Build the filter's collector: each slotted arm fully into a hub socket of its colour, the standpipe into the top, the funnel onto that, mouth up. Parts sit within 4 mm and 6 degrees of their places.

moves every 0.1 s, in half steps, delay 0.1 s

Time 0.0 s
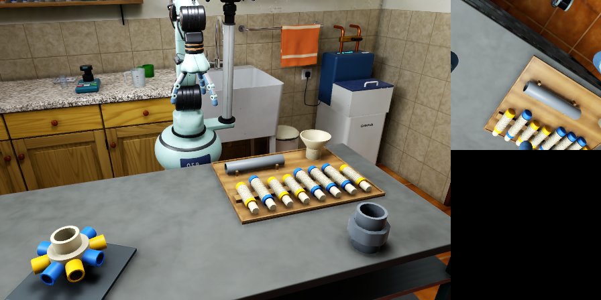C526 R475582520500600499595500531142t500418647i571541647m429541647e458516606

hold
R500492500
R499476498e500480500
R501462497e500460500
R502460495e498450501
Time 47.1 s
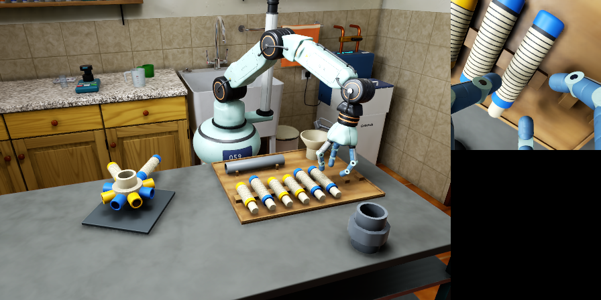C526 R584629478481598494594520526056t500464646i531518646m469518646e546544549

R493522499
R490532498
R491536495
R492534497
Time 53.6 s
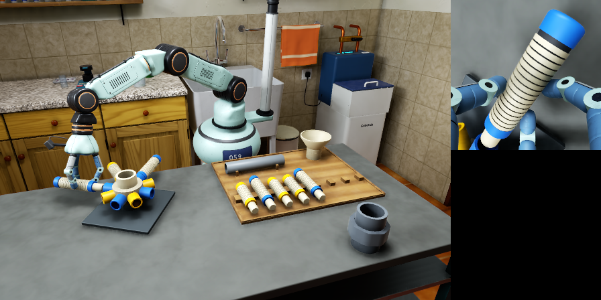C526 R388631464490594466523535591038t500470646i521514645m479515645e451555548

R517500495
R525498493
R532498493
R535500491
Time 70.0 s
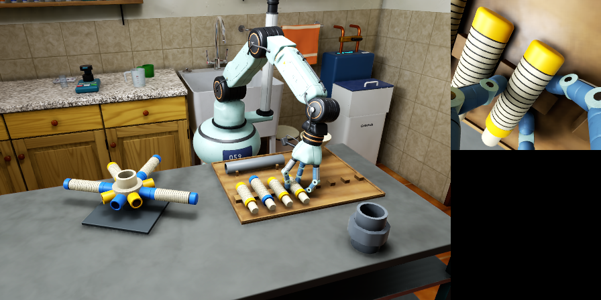C526 R555641470476597493593525525043t500470646i525515646m476515646e535542545

R496470500498502501500t500515495i485490493m515489493
R478438501499510498500i486491494
R455416502501518497500i488491495m513488494
R420424502501532497500
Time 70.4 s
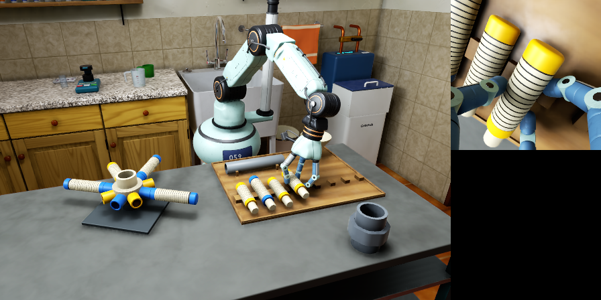C526 R550628470476597494595525518040t500471646i522515645m477516646e531537548

R392452504502544495500
R373476504501552493500
R366492504500554496500i489490495m512487493
R363498506500556496500
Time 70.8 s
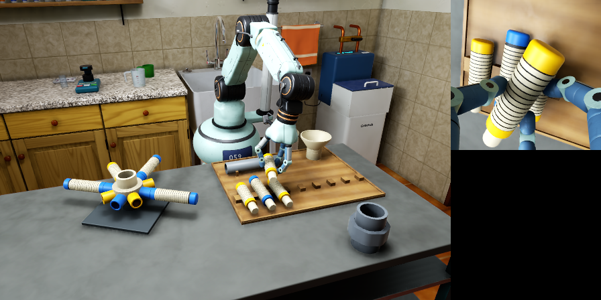C526 R527622471479598502597521487040t500470646i522515645m477515646e518532549

R363500506498556495500
R363500506498556495500
R363500506498556496500i491490496m512488494
R363500506497556497500
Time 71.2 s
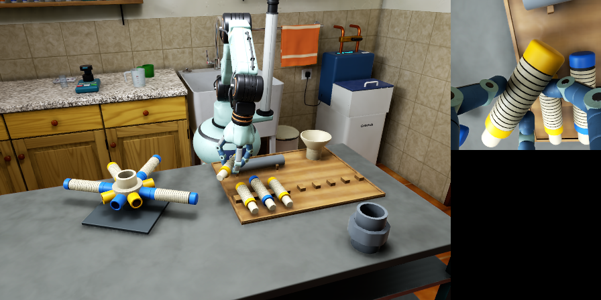C526 R497622472486599508584516448040t500470647i522514645m477515646e504531548

R367500506497554497500
R387500506497546497500
R408500505497538499500i490490495m511487494
R444500501497524499500
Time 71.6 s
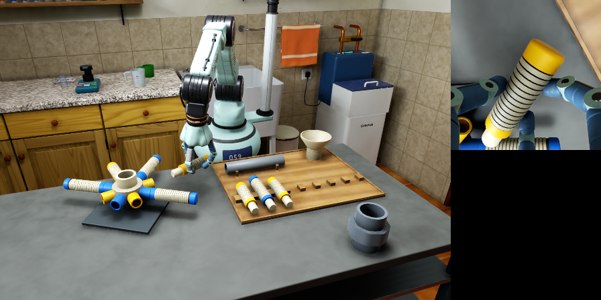C526 R468622473493599510556512418040t500470647i522514645m477515646e492533547

R472500501498510501500
R491500500499504503500
hold
Ri491489495m511487494
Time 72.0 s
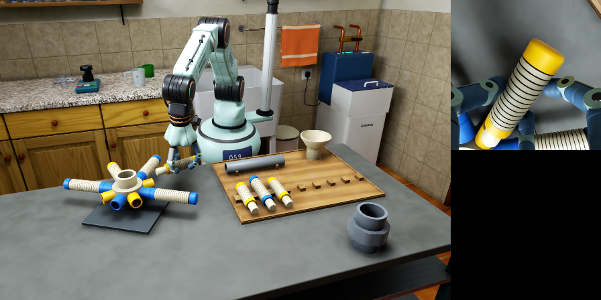C526 R464622473494599509551511415040t500470647i522514645m477514646e490534547

hold
hold
R501510502
R500522500
R497530499t500516494i492490496m510486494
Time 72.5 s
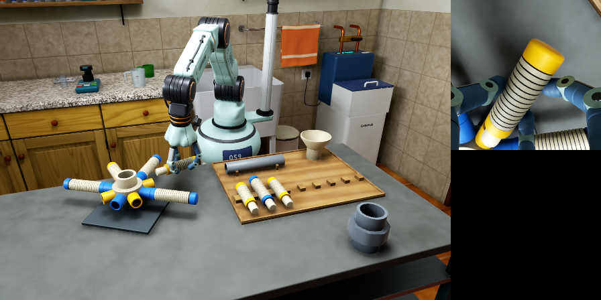C526 R464624473493599509551511415040t500470647i522514645m477514646e490534546

R496532500
R493526499
R492518497
R491510495
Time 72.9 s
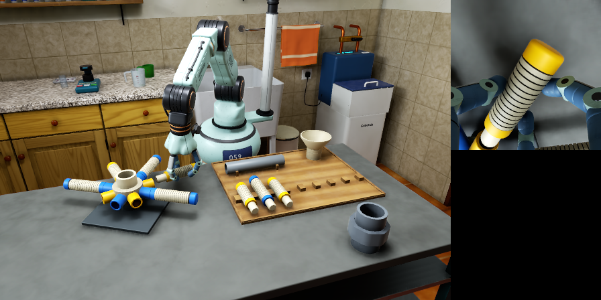C526 R463630472493599509551512415040t500469647i522514645m476514646e489536544

R489504494
R488500492
R485500491i493489496
R479500487t500515495i487492494m515491494
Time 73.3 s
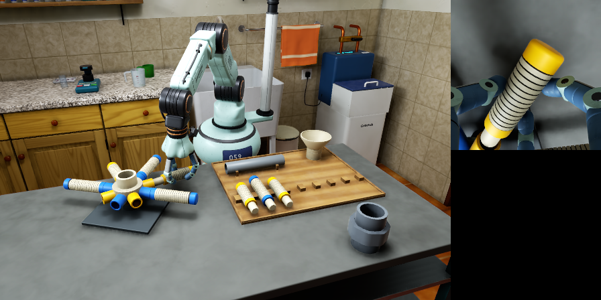C526 R460630471493599509551511415040t500469647i522514646m477514646e487538543

R473500483
R468500481
R468500481i489492495m510490495
R473500483
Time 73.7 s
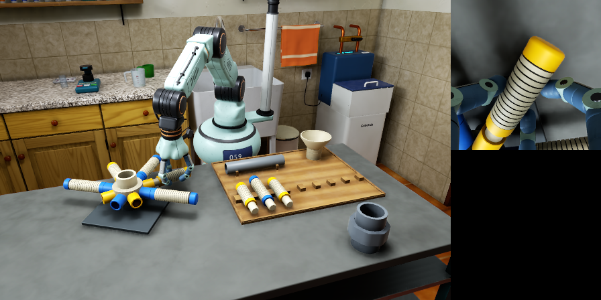C526 R456631468494599510551512415037t500469647i520513645m480515645e485542541

R481500487i491492496m509489495
hold
Rm509488495
hold
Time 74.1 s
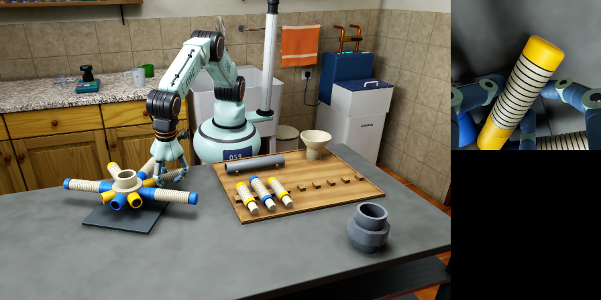C526 R454630467494599510551512414037t500469647i520513645m480514645e484544540

hold
R497500497500498500500t500508498i496496498m504494498
R500500500t500501500i499500500m501500500
R500500500t500498500i502501500m498501500
R500498500t500496500i504502500m497502500
R502486499t500494499i509504500m492503500
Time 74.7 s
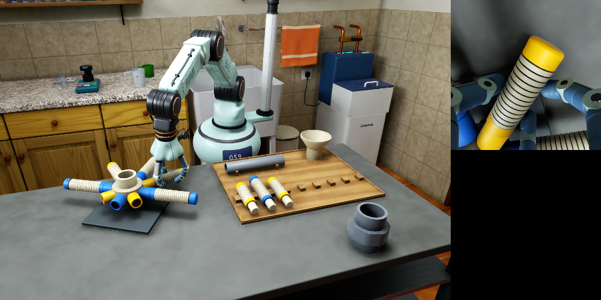C526 R454630467494599510551512415042t500467647i521515645m478516646e484543540

R507468497500498500500t500494499i511504501m490503500
R525450498500490500500t500499499i508503501
R547442497502482499500t500501500i504501501m496500500
R578464498503468501500
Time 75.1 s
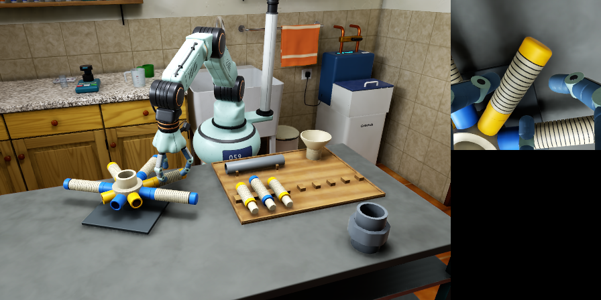C526 R459620467493599510557512419057t500463646i531518646m469519646e487539542

R607494499503456503500
R626510499503448503500
R637516499503444501500
R637518499501444502500
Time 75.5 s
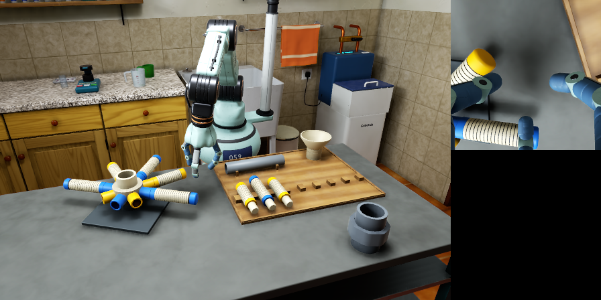C526 R486621467487599508583515446057t500463646i531518646m469518646e501534545

R633518500501444502500
R638518501501442502500
R635516500501444502500
R635516500501444502500
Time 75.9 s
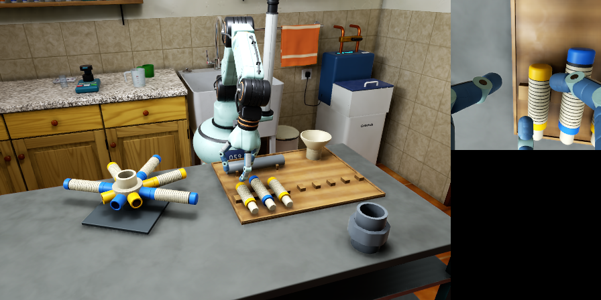C526 R516625467483598502597518486057t500464646i531518646m469518646e515534546

R629518500501446502500
R614516500499454503500
R591514499499462503500
R558510498500476500500
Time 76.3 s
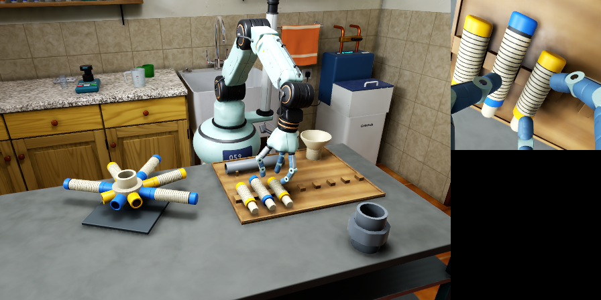C526 R541629467480598495596520521057t500464646i531518646m469518646e526536547

R528506499499488498500
R509502500
hold
R500500500500500500500
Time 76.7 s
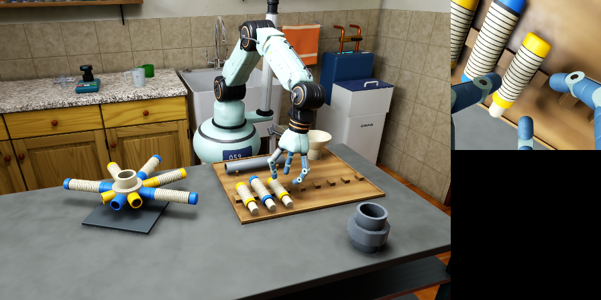C526 R545629467481598494594520527057t500464646i531518646m469518646e528537547

hold
R498502501
R496512500
R495522498
R492532497501502502500
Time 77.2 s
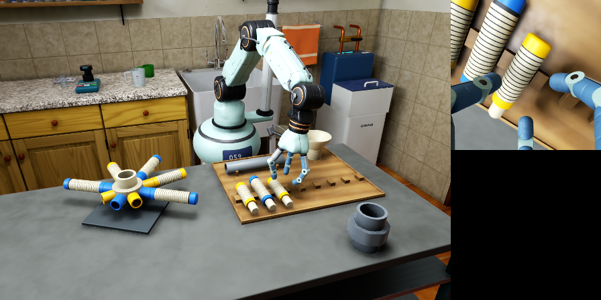C526 R544631467481598494594520527057t500464646i531518646m469518646e528537546

R490536498
R492534497
R495528498
R496520500
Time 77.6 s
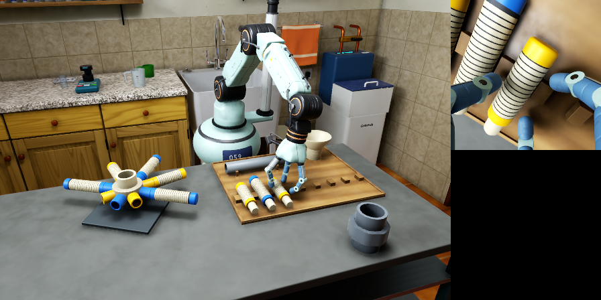C526 R542639466480598494594521526057t500464646i531518646m469518646e528540544

R497510499
hold
R500502500
hold
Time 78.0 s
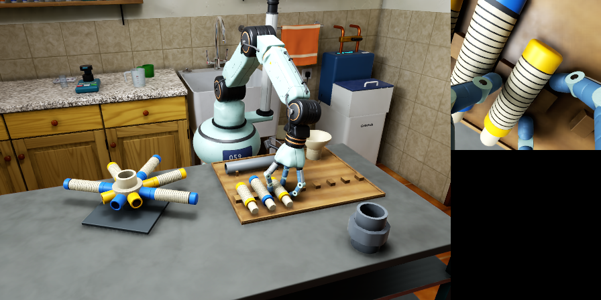C526 R542640466480598494594521526057t500464646i531518646m469518646e528541543

hold
R498500501499500503500t500506500i496497500m504498500
R498500501500500504500t500512500i490494500m509495500
R500502500500500504500t500512500m509495500
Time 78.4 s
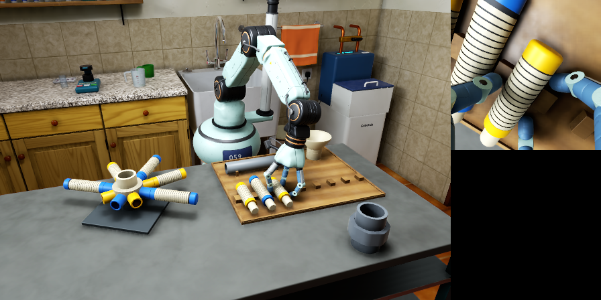C526 R542641466479598494594522526052t500466647i530517646m470517646e528541543

R500502500498500505500t500501500i491495500m509495500
R500504500498500505500t500504498i495496498m504497498
R502502499500500504500t500509495i489493494m510493495
R499490498t500515494i486491492m513491493
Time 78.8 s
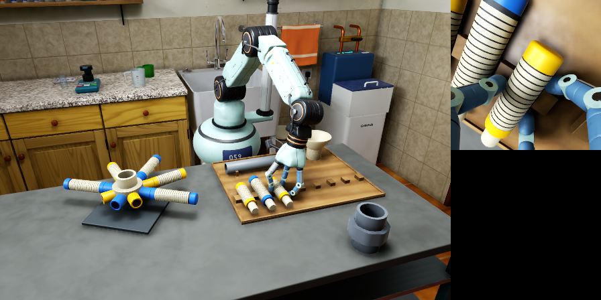C526 R542641466475597493593526525043t500469647i525515647m475515646e530541543

R499470498500502500500
R498436495498516496500t500515495i486490494
R495410489499532494500i486490494m513491494
R491402480501554488500
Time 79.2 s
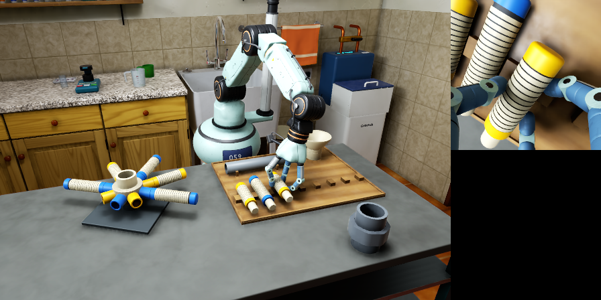C526 R541628465477597496596524514040t500471646i523515645m477515645e528539545

R488414473502572484500
R484444470498586481500
R483476470495592483500
R483494470491594484500
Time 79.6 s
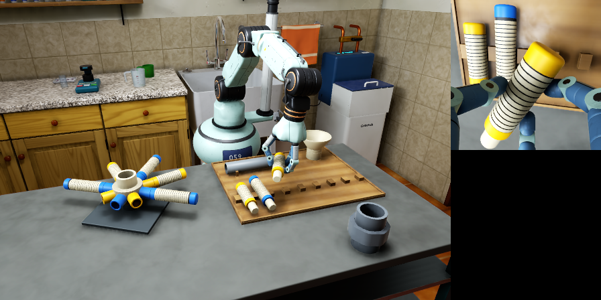C526 R538615459490599505588511454040t500471646i522516645m477515645e523543540

R485498472486592484500
R485500472484594488500
R483500472483592490500
R485500472482592493500
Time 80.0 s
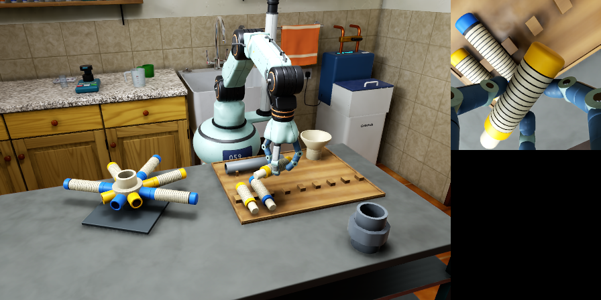C526 R536615453501600498545498411040t500471646i522516645m477515645e518542540

R486500473479592496500
R488502473478594501500
R490500472479594503500
R490500472482592508500
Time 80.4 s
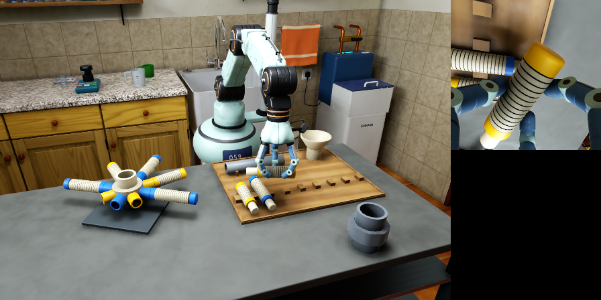C526 R533615447496598483476482404040t500471646i522516645m478515645e519540541

R490500472482590510500i488489494m511490495
R491500474485580511500
R493500479490564511500
R496500486492542508500
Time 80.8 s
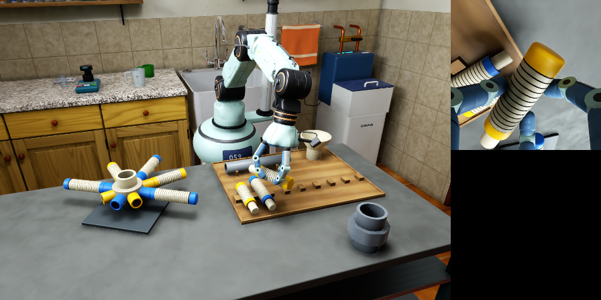C526 R530615441477595480427470439039t500471646i522516645m478515645e524548536

R498500495495522504500
hold
R500500500
hold
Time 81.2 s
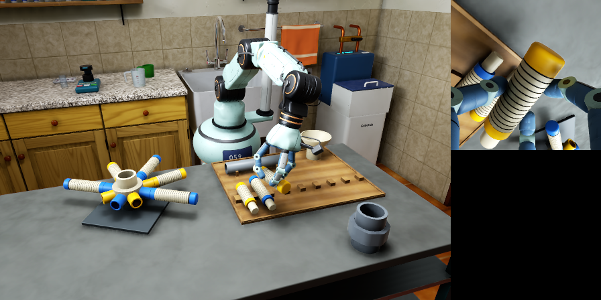C526 R530615440472594481419466451039t500471646i522516645m478515645e525550535

Ri488488494
hold
B500498500
B500495500
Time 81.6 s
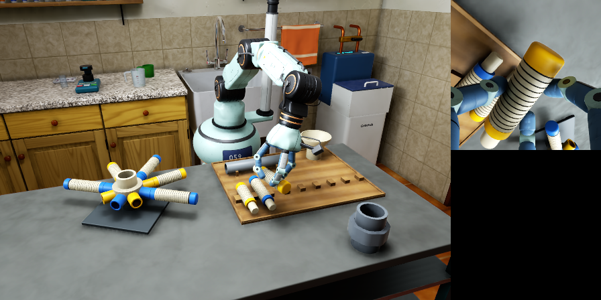C526 R530615440472594481420466451039t500470646i522515645m478515645e524550535

B500491500
B499487500
B499483500
B499480500
